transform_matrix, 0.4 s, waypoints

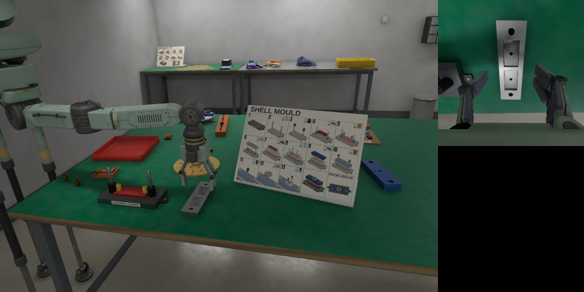R 935 -82 66, 0 0 -100, 100 -4 0, 88. Base. Camera 1216 -896 552, -22 90 -38, 97 22 -5
matrix: 0.043 0.999 -0.004 0.935 0.999 -0.043 0.004 -0.082 0.004 -0.004 -1.000 0.066; gripper: 0.088
base: 0.000 0.000 0.000

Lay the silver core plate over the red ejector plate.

matrix: 0.045 0.999 0.000 0.936 0.999 -0.045 0.002 -0.083 0.002 0.000 -1.000 0.063
